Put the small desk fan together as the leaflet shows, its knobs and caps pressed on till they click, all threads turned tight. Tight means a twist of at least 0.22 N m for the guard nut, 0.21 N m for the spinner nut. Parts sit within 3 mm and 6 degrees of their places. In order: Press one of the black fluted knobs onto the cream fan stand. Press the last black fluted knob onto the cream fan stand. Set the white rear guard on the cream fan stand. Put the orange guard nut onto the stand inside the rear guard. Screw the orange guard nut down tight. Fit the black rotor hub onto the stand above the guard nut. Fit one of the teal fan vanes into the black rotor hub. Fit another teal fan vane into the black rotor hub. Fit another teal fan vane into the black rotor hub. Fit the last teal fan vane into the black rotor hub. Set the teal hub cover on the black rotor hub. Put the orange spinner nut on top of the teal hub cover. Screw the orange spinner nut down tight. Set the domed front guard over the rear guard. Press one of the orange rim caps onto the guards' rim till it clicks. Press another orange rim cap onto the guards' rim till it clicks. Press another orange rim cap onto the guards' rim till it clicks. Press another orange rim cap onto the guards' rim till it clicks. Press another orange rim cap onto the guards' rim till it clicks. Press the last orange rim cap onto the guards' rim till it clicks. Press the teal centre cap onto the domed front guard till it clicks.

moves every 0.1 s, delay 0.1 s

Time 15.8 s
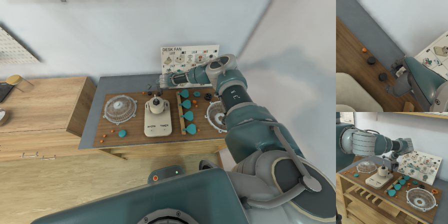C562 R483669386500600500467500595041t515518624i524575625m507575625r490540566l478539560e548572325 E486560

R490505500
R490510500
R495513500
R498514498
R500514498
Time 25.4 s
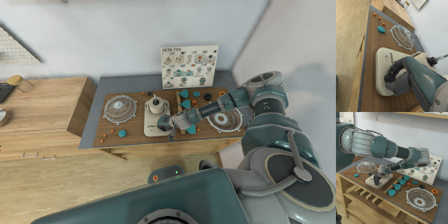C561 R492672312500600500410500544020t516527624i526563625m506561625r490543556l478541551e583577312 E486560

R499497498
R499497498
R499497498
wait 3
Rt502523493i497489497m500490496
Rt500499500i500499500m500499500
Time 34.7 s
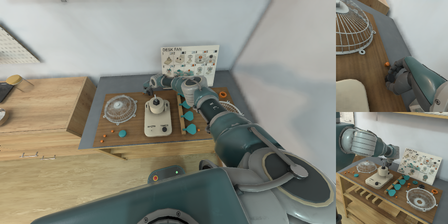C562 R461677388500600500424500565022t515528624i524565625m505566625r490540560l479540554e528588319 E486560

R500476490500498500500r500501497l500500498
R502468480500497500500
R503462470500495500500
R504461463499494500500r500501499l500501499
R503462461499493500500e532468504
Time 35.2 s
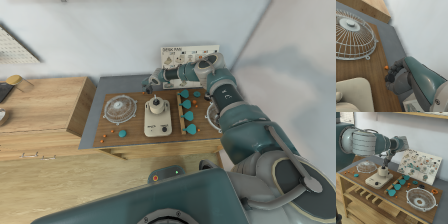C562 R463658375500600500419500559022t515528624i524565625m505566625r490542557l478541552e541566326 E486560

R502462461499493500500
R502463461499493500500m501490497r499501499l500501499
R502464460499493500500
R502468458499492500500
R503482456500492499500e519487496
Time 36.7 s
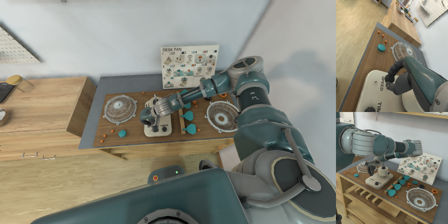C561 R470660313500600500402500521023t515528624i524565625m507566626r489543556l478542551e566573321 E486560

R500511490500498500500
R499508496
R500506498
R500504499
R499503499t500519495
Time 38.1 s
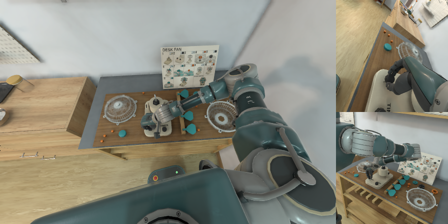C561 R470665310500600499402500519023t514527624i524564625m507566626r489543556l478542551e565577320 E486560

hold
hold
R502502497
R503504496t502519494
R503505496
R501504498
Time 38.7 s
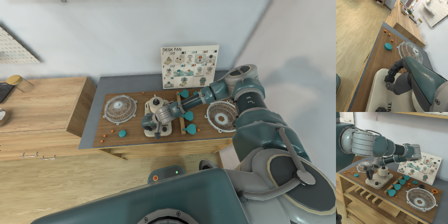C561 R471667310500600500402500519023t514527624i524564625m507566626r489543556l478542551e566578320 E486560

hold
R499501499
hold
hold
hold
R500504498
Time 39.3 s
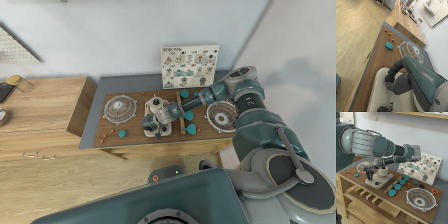C561 R471668310500600500402500519023t514527624i524564625m507566626r489543556l478542551e566578319 E486560

R500508498
R500507498
hold
R500506498500500499500t503519495m499489496
hold
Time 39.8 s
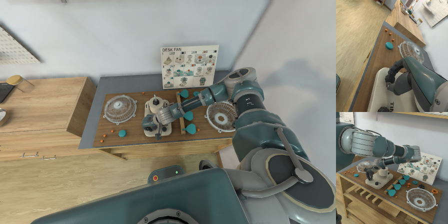C561 R471669310500600500402500519022t514527624i523564625m506566625r489543556l478542551e566579320 E486560

hold
R500501498
R500497498
R500495498
R500493498
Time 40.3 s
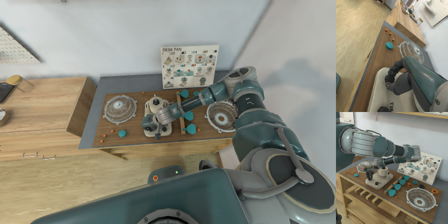C561 R471667309500600500402500519023t515527624i523564625m506565625r489543556l478542551e567578319 E486560

hold
hold
R499499499
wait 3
R499504499
R500507499
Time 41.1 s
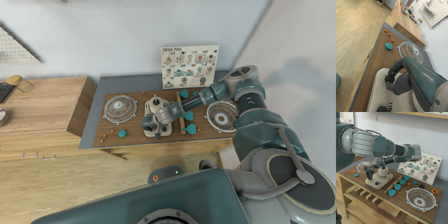C561 R471666309500600500402500519023t515527624i523564625m506565625r489543556l478542551e567578319 E486560

R500508499
R499506499
R499504499
hold
R499500499
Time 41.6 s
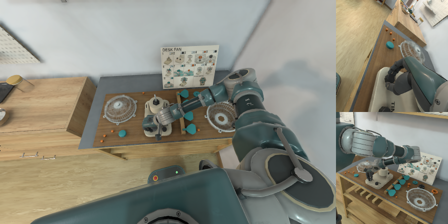C561 R471670309500600500402500519023t516527624i523564625m506565625r489543556l478542551e566580319 E486560

hold
hold
R499502499t502531488i498485495m500486494l501499501
R499505499t504541480i497480492m499480490
R499506499t504542480i497479492
R499506499t504542479i497478491m500479489
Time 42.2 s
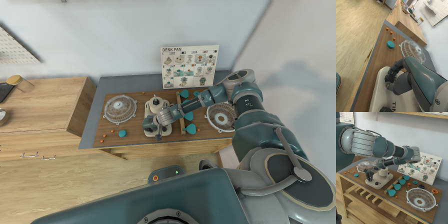C561 R471671309500600500402500519020t516528624i524563625m504563624r489543556l478541552e566581319 E486560

R499507500m501480490l500500499
R499509499m501480491
hold
Rt506543479i495482493
hold
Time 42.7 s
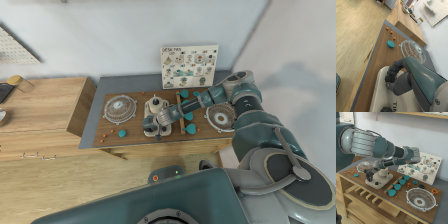C561 R471672310500600500402500519020t515527624i527560624m507563624r489543556l478541551e565582319 E486560

hold
R500504499
R500501499
R499499499
R499497499e500494502
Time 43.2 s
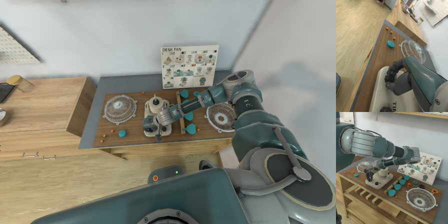C561 R471671310500600500402500519020t515527624i527560625m507564625r489543556l478541551e566581319 E486560

R499497499
hold
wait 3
Rt502523493i496490497m499489496
R498497499t501500500i500499500m500499500
Rt500499500i500501500m500501500
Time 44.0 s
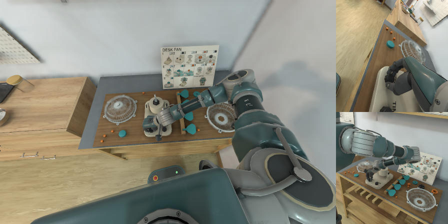C561 R471671309500600500402500519022t515526624i527561625m507565625r489543556l478541551e566581319 E486560

Rt500499500i500502500m500502500
Rt500500499i500502499m500502499
Rt500500499i500503499m500503499
Rt500495499i499509500m500508500r500500503l500499503
Ri498509501m500506501r500499504
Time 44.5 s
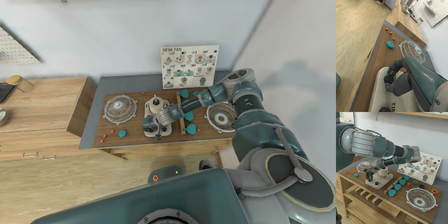C561 R471670310500600500402500519034t515521624i527568625m507571625r489542557l478541552e566580319 E486560

Rt500497501i497507501m499504501r500498507l501498506
Rt500500501l501500504
Rt500502501r500500504l501500502
Rt500502500r500500502l500500502
R500498498r500500502
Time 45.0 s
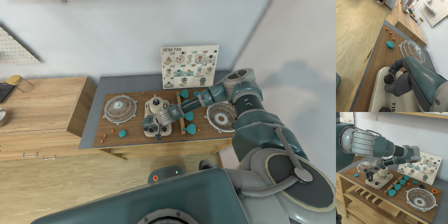C561 R471670310500600500402500519038t515520625i524573626m506573626r490541564l478540557e566580319 E486560

R500496498
R499493499r500500502l501500501
R499490499l501500501
R504487501500501500500
R512486504500504500500l500500501
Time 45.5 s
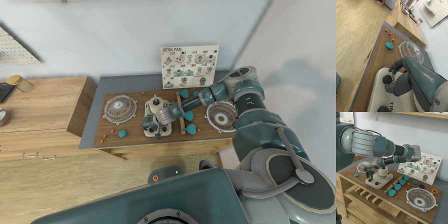C561 R472666310500600500402500520037t515521625i524573626m506573626r490541566l479539559e568577319 E486560

R525488509500508499500
R538491514500512498500
R546493518499515498500e541487482
R549495519499516498500e539486480
R549496519499515498500
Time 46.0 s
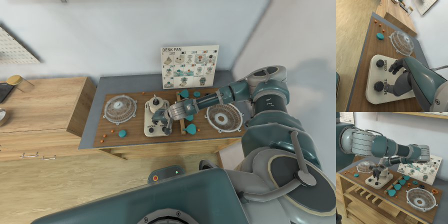C561 R492661318503600498409503541037t515521624i524573626m506573626r490541566l478539559e586571312 E486560

R549497519499515497500
R550497519499516497500
R550496519499516498500
R549496519499515498500e526486475
R549496519498515498500e522485477
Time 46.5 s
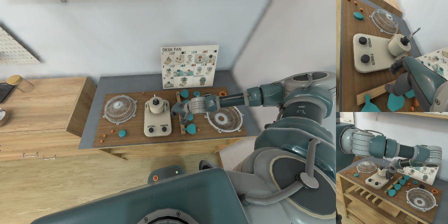C561 R519660330505600495425507565037t515521624i524573626m506573626r490541566l478539559e603565298 E486560

R549497520498516498500e519487478
R550496520499516498500e518489477
R550496519499516498500
R550496519498515498500
R550496520498515498500
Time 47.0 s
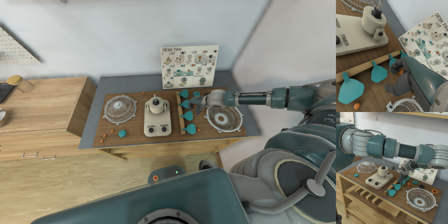C561 R546658341506599490447512584037t515521624i524573626m506573626r490541566l478539559e612559286 E486560

R549496520498516499500
R549496519498516499500
R550496519498516499500
R550497519498515499500
R549500519498515499500
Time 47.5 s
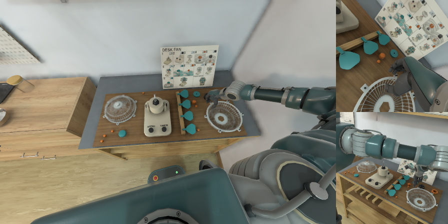C561 R576657354503599483476517596037t515521624i524573626m506573626r490541566l478539559e615558279 E486560

R544504517498514499500
R537507515499512499500
R527507511499509499500
R518505506500506499500
R510503503500503499500
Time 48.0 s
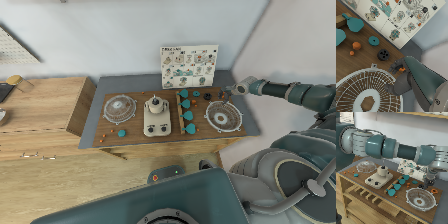C561 R591660360501598480493520598037t515521624i524573626m506573626r490541566l478539559e614559281 E486560

R504501500
hold
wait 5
R498499498
hold
hold
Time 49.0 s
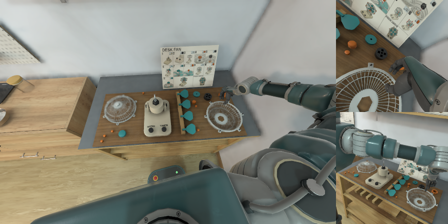C561 R592661361501598480494520598037t515521624i524573626m506573626r490541566l478539559e614559282 E486560

hold
R494505503m500499500
R490512507
R490516507
R493517505
R496514502
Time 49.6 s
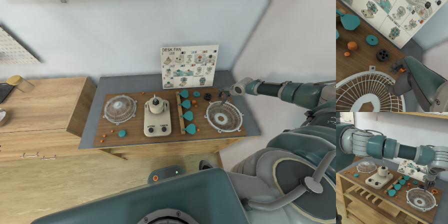C561 R589666363501598480493520598036t515521624i524573626m506572626r490541566l478539559e610562288 E486560

R498510499
hold
hold
hold
Rt500505500i500494500m500494500
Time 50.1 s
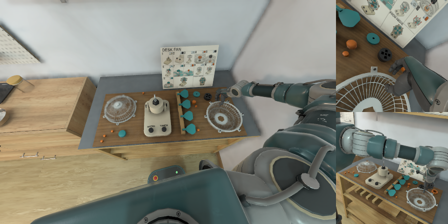C561 R589670364501598480494520598036t515521624i524573626m506572626r490541566l478539559e609563289 E486560

hold
Rt500505500i500494500m500494500
Rt500505500i500494500m500494500
Rt500504500i500494500m500494500
Rt500505500i500494500m500494500
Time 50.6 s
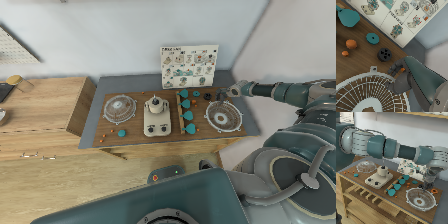C561 R589670364501598480494520598020t515528625i524564626m506563626r490541566l478539559e609563289 E486560

Rt500505500i500494500m500494500
Rt500505500i500494500m500494500
Rt500505500i500493500m500494500
Rt499505500i500493500m500494500
Rt499505500i499494500m500495500
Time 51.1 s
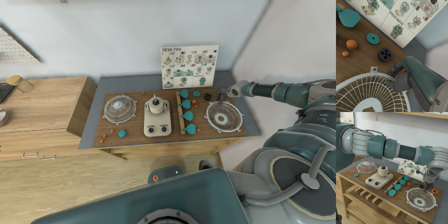C561 R589670364501598480494520598004t515535625i524554626m506554626r490541566l478539559e609563289 E486560

Rt500505500m500497499
R499498498t501505498i499496498m500497498
R499496498t503521491i497489495m499490494r500500498l501500498
R496490498500501500500t505535481i495482491m498484490r500500497
R490482499500503500500t506540476i494480489m498481487l501500497
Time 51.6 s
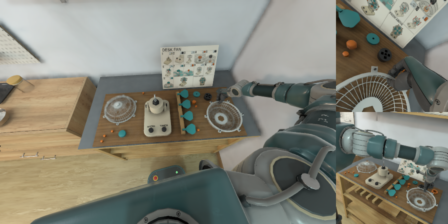C561 R588668364501598480494520598000t515539624i523550625m506551625r490541565l479539558e610562288 E486560

R480474499500507500500t506538477r500500497e503490497
R468469499500511500500t506539477i494481490m498480487r500500497l501500498
R460467499500513500500t506538477l501500498
R456468499500514500500m498481488r500500497l500500498
R455469500499515500500
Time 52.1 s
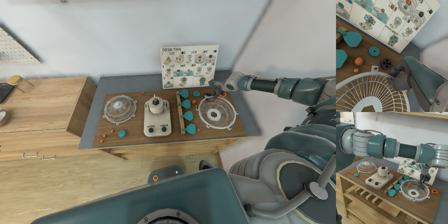C561 R570651364497598482516519597000t515540623i524549625m506550624r490540560l479540554e610558288 E486560

R455469501499516500500r500501497l500500498
R455469500499515500500e486491521
R455468500499515500500r500501497l500501498
R456468500499515500500
R456469499500515500500
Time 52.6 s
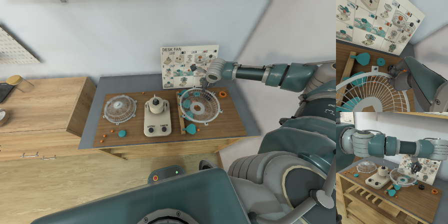C561 R549636364492598482540519589000t515540623i524549625m506550624r490541557l478540552e603554299 E486560

R456469499500515501500r500501499l500501499
R455468500499515501500
R455469500499515500500e468488527
R454470500499515500500e465486526
R454472500500516500500e462488525
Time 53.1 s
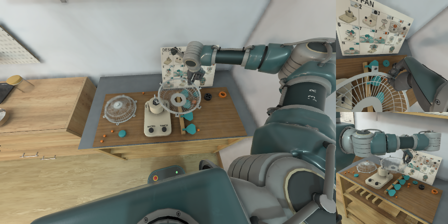C562 R523618364487598486566519573000t515540623i524549625m506550624r490542556l478541551e587548312 E486560

R454473500500516500500e460491523
R457477499499514501500e462491519
R463482499499512501500e465493515
R473489499500509500500
R483497499500506500500
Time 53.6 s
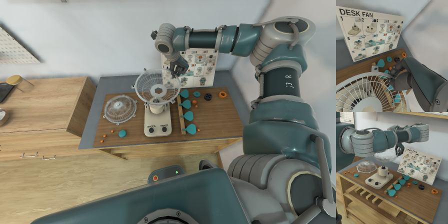C562 R505610364484598489580519557000t515540623i524549625m506550624r490542556l478541551e568544322 E486560

R492502498
R497503499
R499503499500500501500
R499503498
R499502498
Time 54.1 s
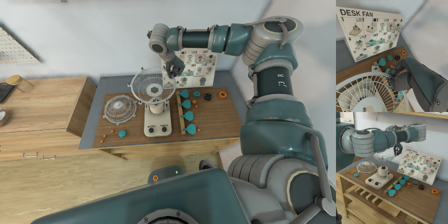C562 R503612364483598489581520555000t515540623i524549625m506550624r490542556l478541551e566546323 E486560

R500501499
R500501499
hold
hold
hold
R497507499497500500500
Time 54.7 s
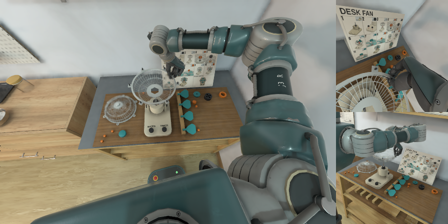C562 R503612364484598489581520555000t515540623i524549625m506550624r490542556l478541551e566546323 E486560

R495517500494499499500
R495529500
R497535499
R500535498500500500500e494517503
R500531498e494512502
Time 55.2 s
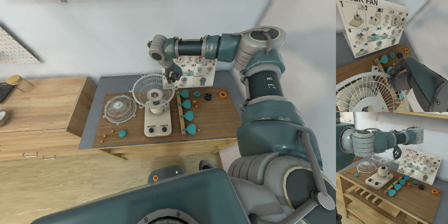C562 R502626364485597484581522554000t515540623i524549625m506550624r490542556l478541551e562554324 E486560

R499525499
R499518499
R500514499
R500512498
R500506499
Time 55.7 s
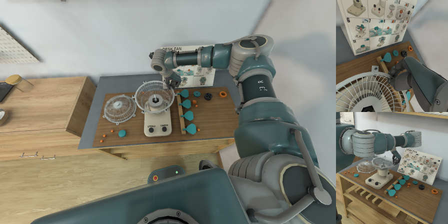C562 R502637365485598484581522554000t515540623i524549625m506550624r490542556l478541551e560558325 E486560

R499501499
hold
R499499498
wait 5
R500500500
R500502500
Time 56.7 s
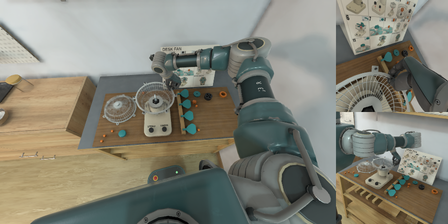C562 R502638365485598484581521554000t515540623i524549625m506550624r490542556l478541551e560558325 E486560

R500503499
R499503499
R499502499
R499502498
R499502498
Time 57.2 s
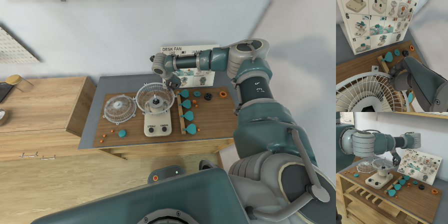C562 R502640365485598484581522554000t515540623i524549625m506550624r490542556l478541551e560559325 E486560

R499502498
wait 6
Rt502521491i497491496m499490495
Rt500501500i500499500m500499500
Rt500499500i500501500m500501500
Rt500499500i500501500m499502500
R498499498t500499499i500502499m500502499
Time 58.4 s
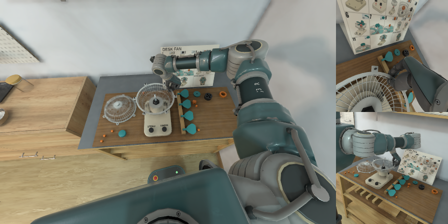C562 R502641365485597484581522554000t515537624i524551626m507552625r490542556l478541551e560559325 E486560

Rt500498499i500502499m500502499
Rt500491500i500512500m500511500r500499502l500500502
Rt500486501i500518500m499518500r500498506l500499503
Rt500483501i500520501m499519501l501498506
Rt500482500i500518500m500518500
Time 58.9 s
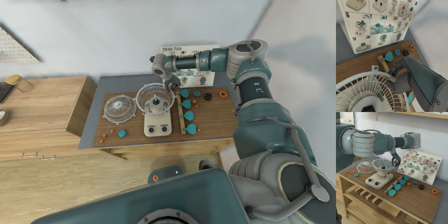C562 R502641365485597484581522554023t515527624i524565625m506566625r490541560l478541553e560559325 E486560

Rt500482500i500517500m500516500r500500502l500500503
Rt500485500i500514500m500515500r500500502l500500502
Rt500491500r500500502l500500502
Rr500500502
Rm500501500r500500502
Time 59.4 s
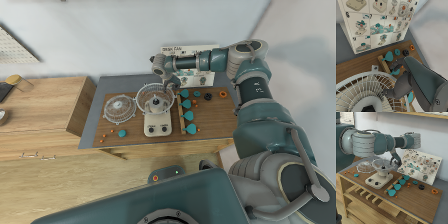C562 R502641365485597484581522554068t515505624i524588625m506589625r490540565l478539559e560559325 E486560

Ri500501500l501500501
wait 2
R500498499
R499496499
R499493499
R499489498
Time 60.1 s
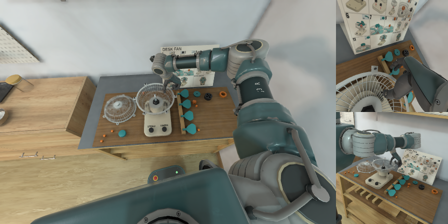C562 R502639365485597484581522554068t515505624i524588625m506588625r490540566l479539560e560559325 E486560

R502484499
R506480500500498500500
R517484502501495499500e515489496
R533495504502490498500e528490491
R545506506502487498500
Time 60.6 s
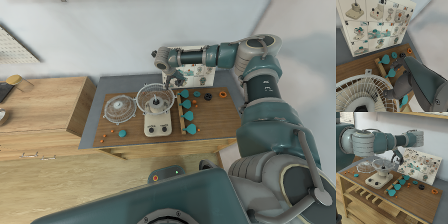C562 R510633366487598484577520561068t515505624i524588625m506588625r490540566l479539560e568555322 E486560

R549514507502486498500
R548516507503486498500
R547517506503486498500
R546517506503486498500e532501480
R547518506503486499500
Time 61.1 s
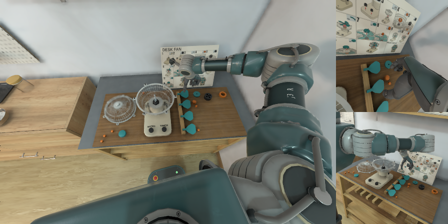C562 R536642371494599486559515579068t515505624i524588625m506588625r490540566l479539560e586556313 E486560

R547517507503486499500
R548518506503486499500
R547518506503487499500
R547518506503487499500e520503480
R547517507503486500500e516502483
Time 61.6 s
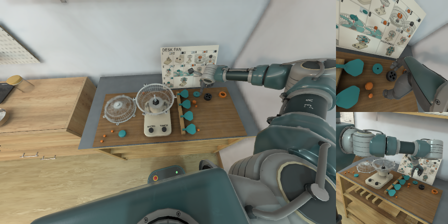C561 R561652376499599490537510592068t515505624i524588625m506588625r490540566l479539560e599559302 E486560

R547516507504486500500e513504486
R547517506504486500500
R547517506504486500500
R545516505503488500500
R538514505503489500500
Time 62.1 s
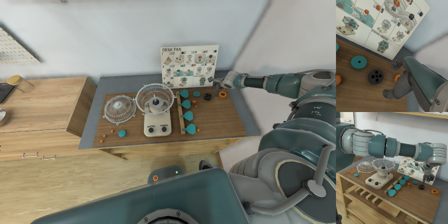C561 R586662381500600495512505599068t515505624i524588625m506588625r490540566l479539560e605561296 E486560

R533512504503490500500e499511499
R529509504502491500500e499516498
R527508503502493499500e499520497
R522506503502494499500e499523495
R516505501502495500500e499521495
